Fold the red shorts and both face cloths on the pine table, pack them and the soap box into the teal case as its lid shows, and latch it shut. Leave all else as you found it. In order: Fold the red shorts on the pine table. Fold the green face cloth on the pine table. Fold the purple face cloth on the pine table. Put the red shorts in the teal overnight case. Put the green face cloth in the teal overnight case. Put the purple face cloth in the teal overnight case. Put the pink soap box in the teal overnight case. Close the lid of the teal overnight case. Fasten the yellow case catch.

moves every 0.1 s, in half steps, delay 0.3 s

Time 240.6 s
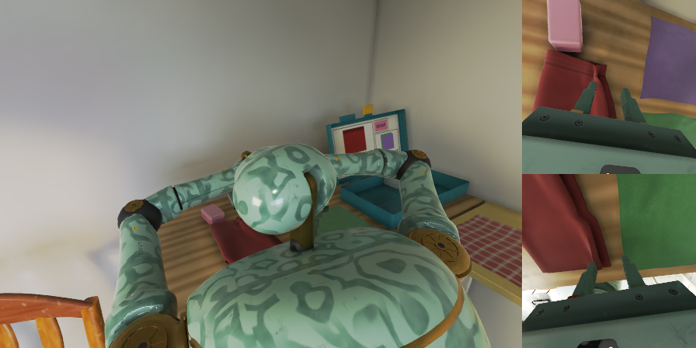C523 R524616401492600497589508544045e598571412 L478616442491586551592488538044e424574373

R458498481 L451498478500496500500 B502483492
R456498482501498502500 L451496478 B502483492
R458500486501496502500 L454500479498496501500 B502483492
R456498482 L451500478 B503483492
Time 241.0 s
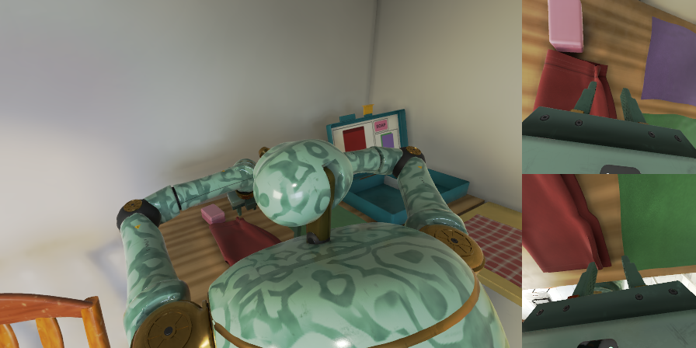C523 R523616401493600496589509545045e597570417 L478616442491586551592488538044e423574374

R456498482500496500500 L451498478500498500500 B503483493
R456500485 L451500478500496500500 B502483493
R459498483500498500500 L454498479 B502483492
R458498481501496502500 L454498479498496501500 B502483492
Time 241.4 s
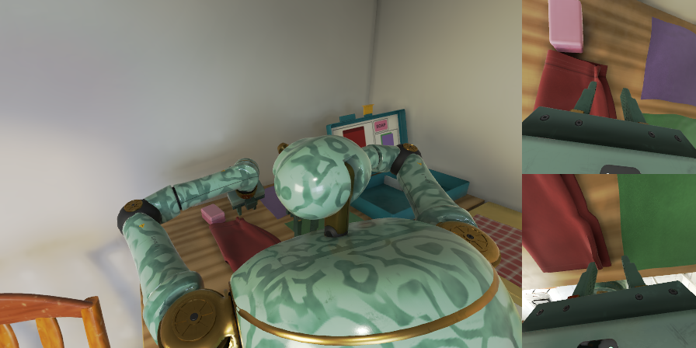C523 R523616401493600496589508545045e597569420 L478616442490586551592488538044e423575374

R459500483 L454500479 B502484493
R459500483500498500500 L454498479500498500500 B502484493
R460498485500496500500 L455498481500496500500 B502484493
R463498485 L458498481 B502485493
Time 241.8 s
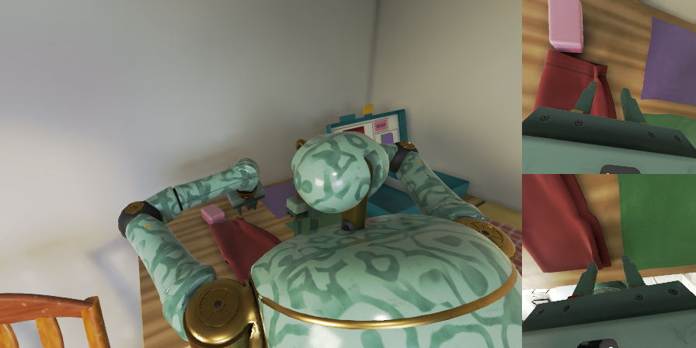C523 R523616401493600496589508545045e596568423 L478616442490586550592488538044e424575373

R463498485499498503500 L460498480500496500500 B502485493
R463498485501498502500 L460500480 B502486494
R466498486500496500500 L462498484 B502487494
R466500486 L462498484500498500500 B502487494
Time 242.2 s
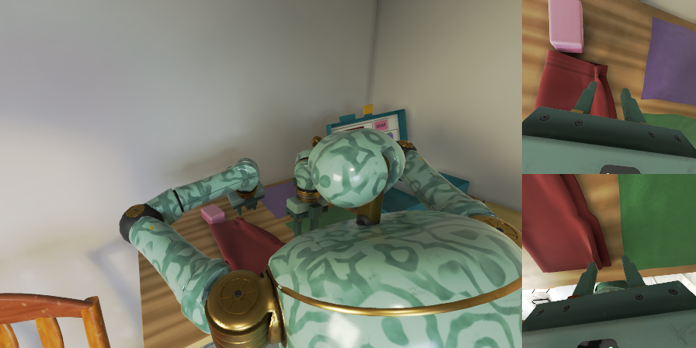C523 R523616401493600496589508544045e596567424 L478616442490586551592488538044e425576371

R469500488 L466498483500496500500 B502487495
R472498489501498502500 L470498486 B502488495
R474498488 L471498487 B502489495
R475500490500498500500 L471500487498498501500 B501490495
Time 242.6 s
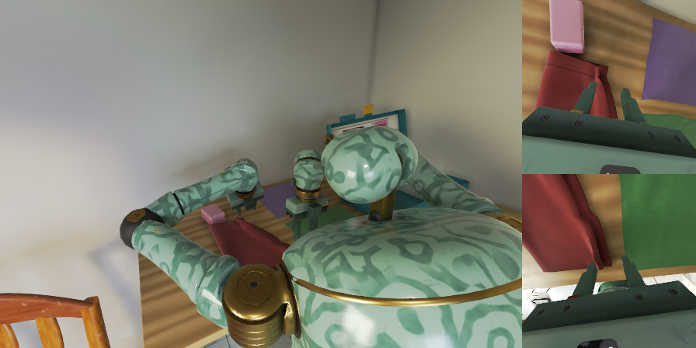C523 R523616401493600496589508545045e595567424 L477616442491586551592487538044e427578369

R478500490500498500500 L474500488 B501491496
R480498491 L477498489501498502500 B501492496
R481498493 L479498489 B501493496
R484500493500498500500 L483498492500498500500 B501494497
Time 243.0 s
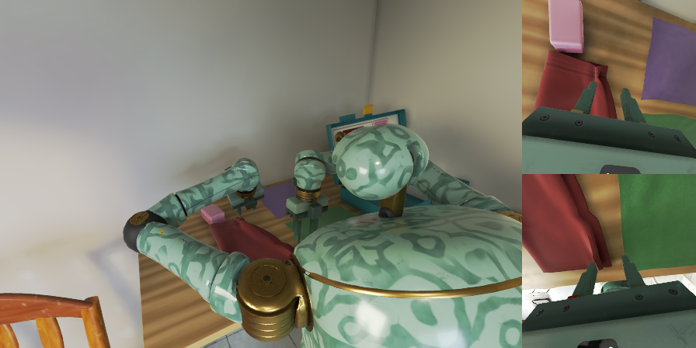C523 R523616401493600496589508545045e596566424 L478616442490586550592488538044e429579367

R487500494 L486498492 B501494498
R490498495 L487500494 B501495498
R492498495 L491498494 B501497498
R492500495 L492498495 B500498499
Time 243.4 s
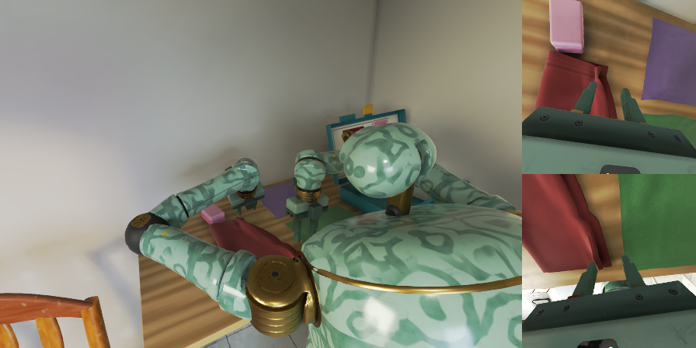C523 R523616401493600496589508545045e596566423 L477616442490586551592488538044e430579366

B500498500
R499498498
hold
hold
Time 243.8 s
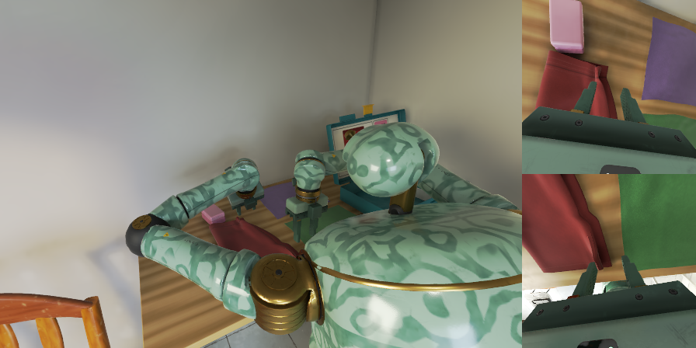C523 R523616401493600496589508545045e596566423 L477616442490586550592488538044e431580365

hold
hold
R514500501500500500497 L522500501494500499500
R531500500502500499500 L543500504487500498497
R539498499501502497500 L557500509483500499500
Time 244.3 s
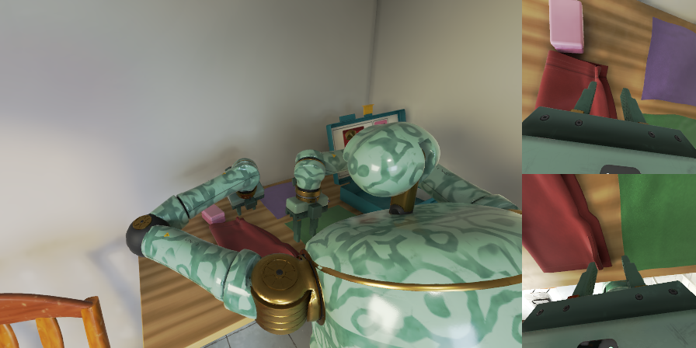C523 R523616401493600496589508545045e596566423 L478616442490586550592488538044e431580365

R542498500501502497500 L562502509482500497500
R545500501501502497500 L566502509481500495500
R548502501502502496500 L571502508479500496500
R550502502502500496497 L575504508478500495500
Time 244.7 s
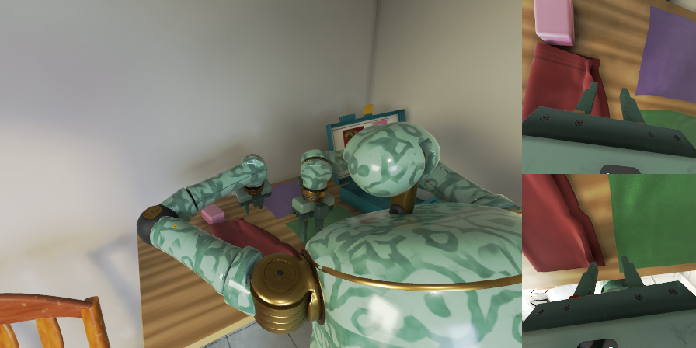C523 R528616401493600497589507544042e600566424 L485616444491590543592490539041e436577373

R550504502502500496500 L576502510478500495497
R551504504501502494500 L577502511475500494500
R551504504 L578504513475500494500
R550506505501502497500 L578504513476500496500
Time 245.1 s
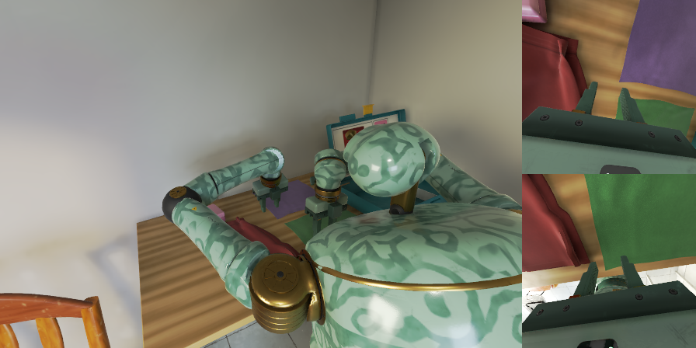C523 R538616402495600498590505543039e609565426 L500617446494596529591494540041e448572385

R551508506502502496500 L576506512476500496500
R548512506502502496500 L571508513482502497500
R544514506 L568512515489502497500
R536520506 L563520515496500498500
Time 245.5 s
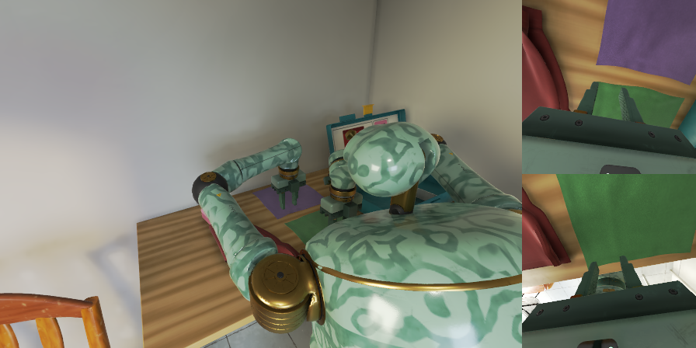C523 R549618403498600499591502542039e619565427 L517618449498599510591498542038e464569396

R528526504499500498500 L555526513
R523528503 L547528511
R520524502 L540524511
R513514502 L525514506
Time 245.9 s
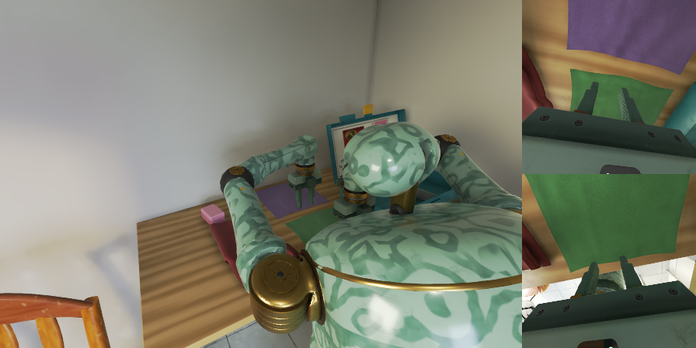C523 R559621405499600500591501541039e628567427 L532621452500600500591501541038e480570403

hold
hold
hold
R500504500 L502506499
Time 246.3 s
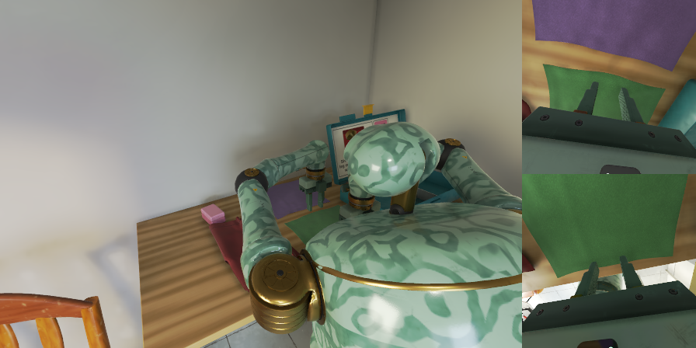C523 R563627406500600500591500541039e632570427 L541626455500600500591500541038e488573406

R500510500 L502514499
R499514498 L501518497
R501516497e498518504 L501518497
R502516499 L501520497
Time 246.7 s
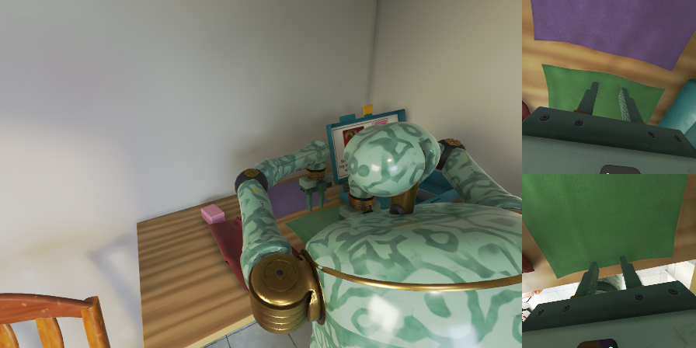C523 R563627406500600500591500541039e632570427 L541627455500600500591500541038e488574406

R501516502 L501520497
R500516500 L501518497
R499512498 L501514497
R499506498 L501508497
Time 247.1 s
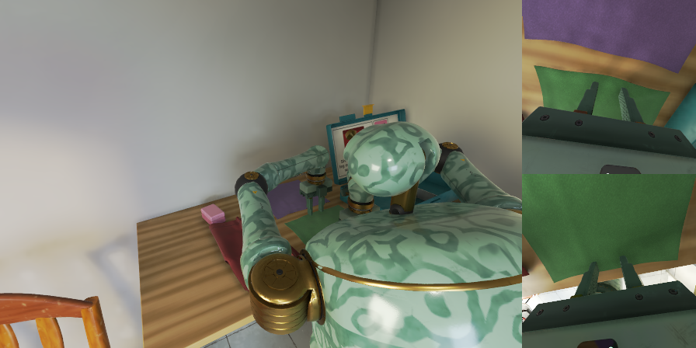C523 R563631406500600500591500541039e632573428 L541631455500600500591500541038e487576406

R500506500500500500497
R500506500500500500496
hold
R500506500500500500503
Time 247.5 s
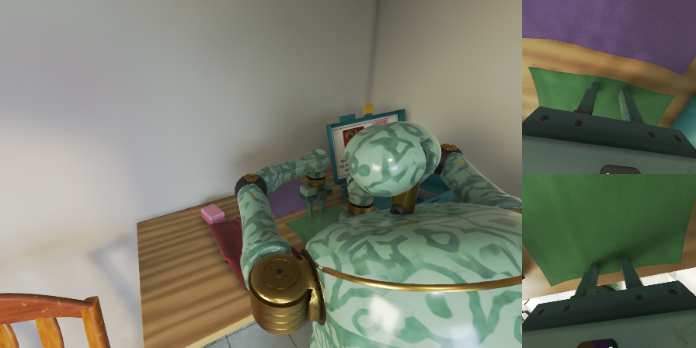C523 R563632406500600500591500541039e632574428 L541634454500600501591500541038e487578406

hold
hold
R500506500500500500494 L501508497497500499494
L501506497
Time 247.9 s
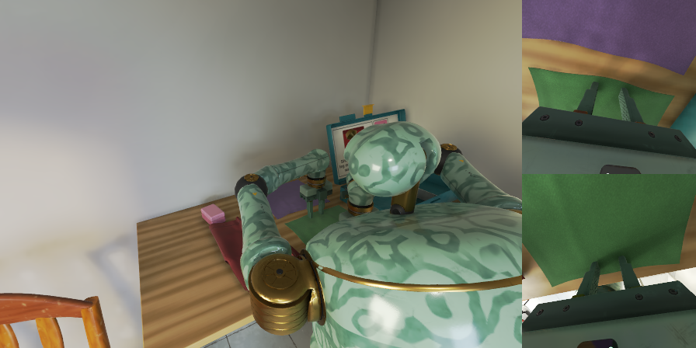C523 R563632406500600500591500541035e631574428 L541634454500600501591500541038e487578406

hold
L500506500
R500506500500500500494 L500506500500500500494
hold
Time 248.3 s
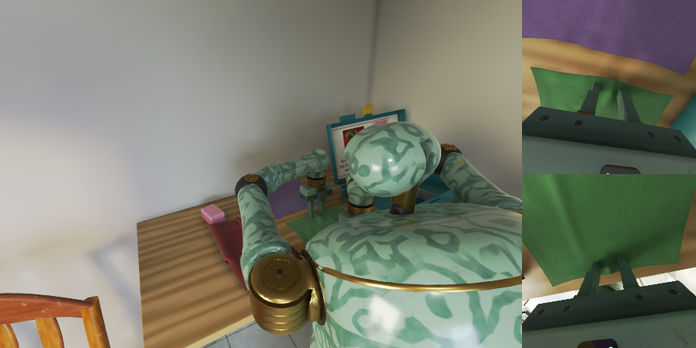C523 R563632406500600500591499541032e631574428 L541634454500600500591500541032e487578406

R502504499500500500495 L500504500500500500495
hold
hold
R500504500500500500494 L500504500500500500494
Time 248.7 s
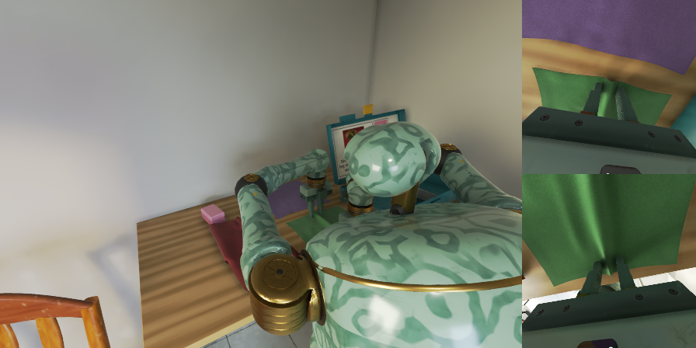C523 R563632406501600500591499541027e631574428 L541634454500600500591500541027e487578406

hold
R500504500500500500495 L499504498499500498495
hold
L502504499
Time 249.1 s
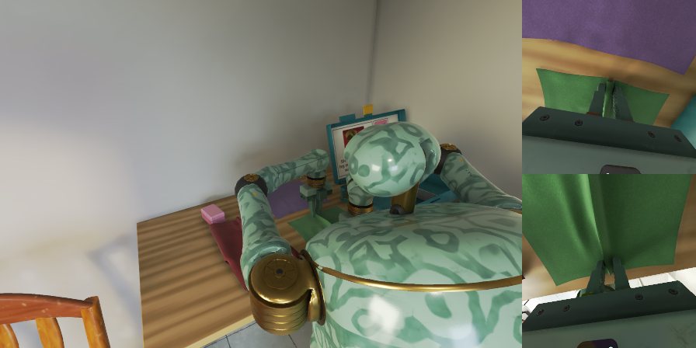C523 R563632406500600500591500541016e631574428 L541634454500600501591500541016e487578406

R502504499500500500494 L502504499498500501494
R502504499500500500494 L502504499498500501494
L500504500500500500500
hold
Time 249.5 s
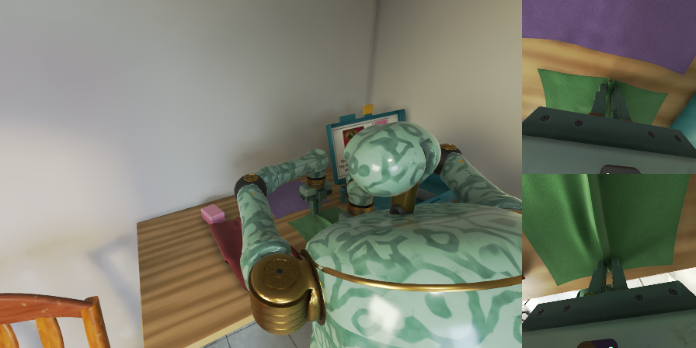C523 R563632406500600500591500541012e631574428 L541634454500600500591499541011e487578406

hold
hold
hold
hold
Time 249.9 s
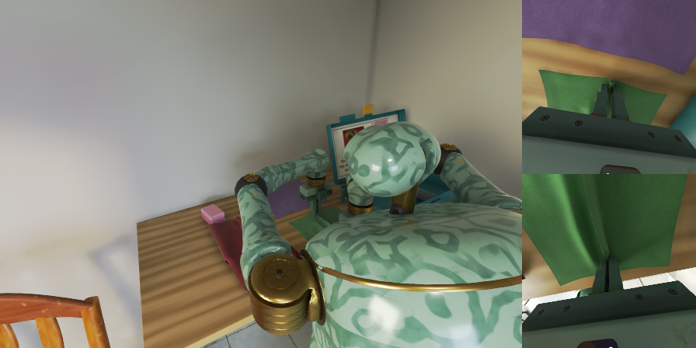C523 R563632406500600500591500541003e631574428 L541634454500600500591500541008e487578406

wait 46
R502492499 L500492500
R502480499 L500480500
R503468501 L503468501
R503464501 L504462500
R504462502 L504460500
R506460501 L506460501
R508458502 L507458503
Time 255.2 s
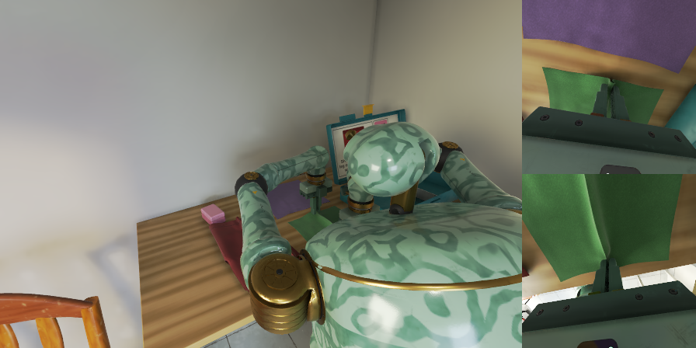C523 R563629406500600500591500541003e632572427 L541630455500600500591500541008e487576406

R508458502 L509456504
R509458504 L511458503
R513458506 L512458504
R516460507 L515460505
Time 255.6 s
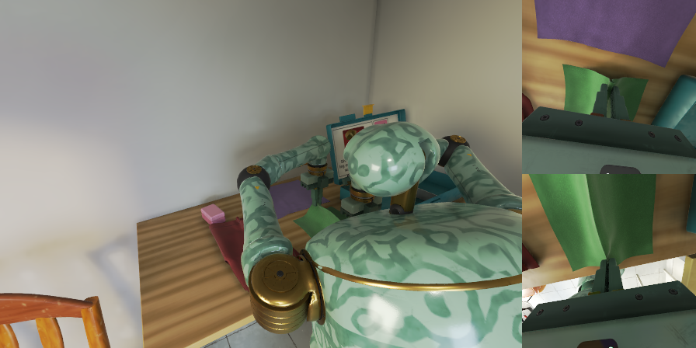C523 R564620407500600500591500541003e634566426 L542621455500600500591500541008e490570405

R516464507 L518462506
R519466507 L519466507
R519468507 L519468507
R518472506 L518472506
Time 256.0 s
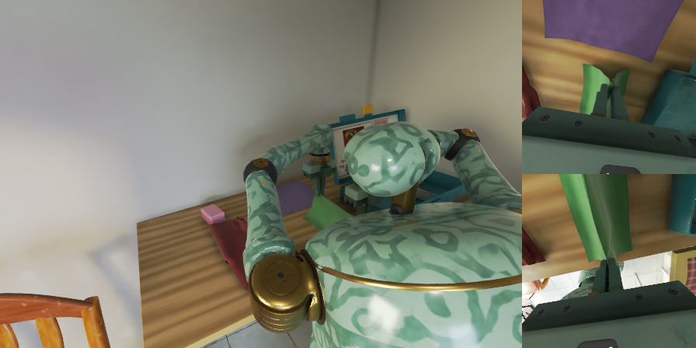C523 R567611408500600500591500541003e637561423 L545612456500600500591500541008e495566405

R513476506 L515476505
R509486504 L508486502
hold
hold
